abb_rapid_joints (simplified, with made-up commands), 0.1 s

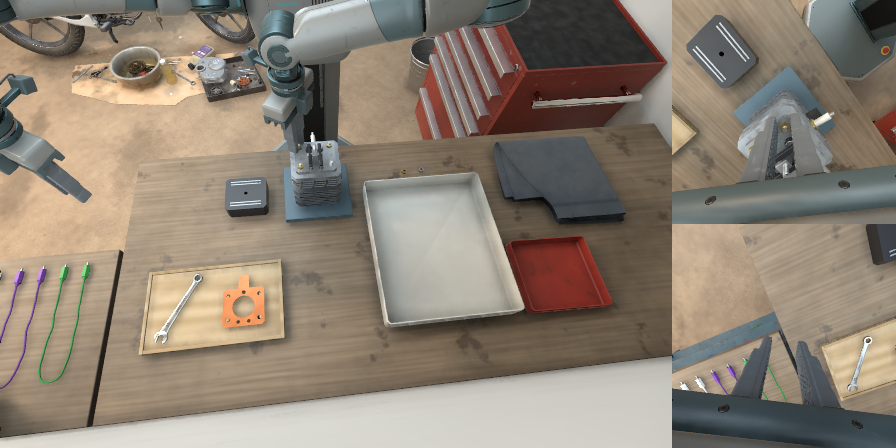R joints 124 67 -113 94 -77 98 -123, 559 -511 227, 0 0 -100, 52 85 0, 33. L joints 117 8 -101 111 -67 75 -24, 449 -62 185, 0 1 -100, -85 52 0, 18. Torso joints 670. Base. Camera 973 -44 813, -43 7 -90, 12 99 2
T_ROB_R: MoveAbsJ [124.3,66.8,-113.2,93.8,-76.7,97.7,-123.4], v10, fine, tool0;
T_ROB_R: g_MoveTo 33.1;
T_ROB_L: MoveAbsJ [116.9,8.0,-101.4,111.4,-67.4,74.6,-23.8], v10, fine, tool0;
T_ROB_L: g_MoveTo 18.0;
Set_torso [670.3];
Set_base [0.0,0.0,0.0];

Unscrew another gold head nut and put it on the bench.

T_ROB_L: MoveAbsJ [116.8,8.0,-101.6,111.6,-67.7,74.3,-23.6], v30, fine, tool0;
Set_base [0.0,-0.2,0.0];
